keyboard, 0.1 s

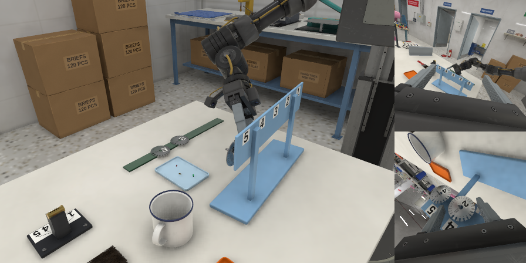R 108 346 591, 11 57 -81, 41 72 56, 74. L 506 61 539, -97 7 24, 24 -7 97, 110. Camera 496, -1 49 87, 100 2 0

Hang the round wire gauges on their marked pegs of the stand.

R> f1 x28
